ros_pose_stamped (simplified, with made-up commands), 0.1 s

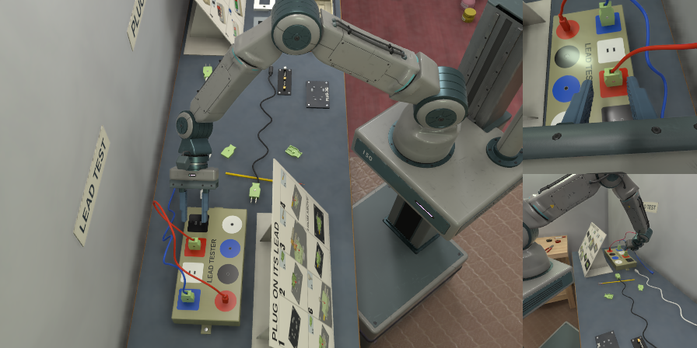R 622 -196 122, 47 59 -66, 75 -66 -5, 39. Base. Camera 844 381 1238, -32 -44 -84, -80 60 -1
pose: {position: {x: 0.6218, y: -0.1956, z: 0.1225}, orientation: {x: -0.833, y: -0.367, z: -0.368, w: 0.191}}
gripper: {position: 0.0390}
base: {forward: 0.0000, left: 0.0000, turn_left: 0.000}

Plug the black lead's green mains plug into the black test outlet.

pose: {position: {x: 0.6091, y: -0.2024, z: 0.1353}, orientation: {x: -0.855, y: -0.307, z: -0.358, w: 0.213}}
base: {forward: -0.0001, left: 0.0000, turn_left: 0.000}
